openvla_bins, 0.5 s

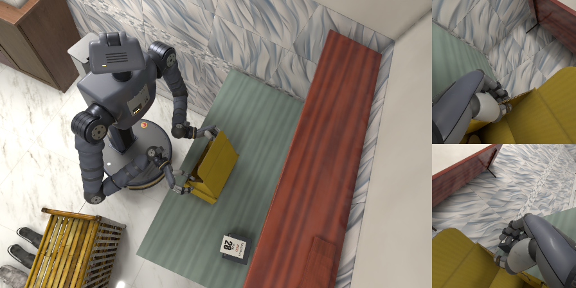R -110 175 1180, 96 23 16, -14 87 -47, 29, tips 15 25 124, 21 69 126, 4 69 125, -13 69 122, -28 71 109. L 32 -14 1309, 76 64 -9, -62 69 -38, 0, tips 15 -40 124, 21 -53 125, 4 -54 125, -13 -53 121, -28 -55 109. Base. Camera 2190, 18 -35 -92

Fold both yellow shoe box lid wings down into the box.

152 129 53 74 80 111 79 128 128 128 128 128 128 128 128 128 128 128 128 128 128 128 128 128 128 128 128 128 0 128 128 128 128 128 128 128 128 128 128 128 128 128 128 128 128 128 128
